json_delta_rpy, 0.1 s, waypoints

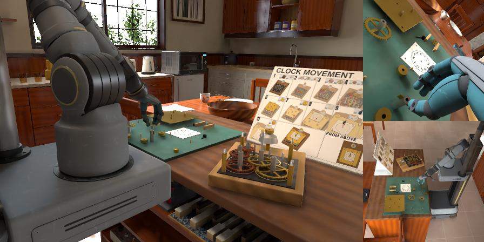R 376 245 81, 4 0 -100, 100 -1 4, 15, tips 13 25 104, 20 53 105, 6 53 105. Base. Camera -146 -468 323, 66 71 -26, 74 -68 1

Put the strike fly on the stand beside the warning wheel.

{"arm": {"position": {"x": 1.0, "y": -0.2, "z": -11.3}, "rotation": {"roll": -0.1, "pitch": 0.0, "yaw": -0.2}, "grip": 0.26, "thumb": {"thumb_x": 0.0, "thumb_y": -3.0, "thumb_z": 0.0}, "index": {"index_x": 0.0, "index_y": 3.0, "index_z": 0.0}, "middle": {"middle_x": 0.0, "middle_y": 4.0, "middle_z": 0.0}}, "base": {"forward": 0.1, "left": -0.4, "turn_left": 0.0}}
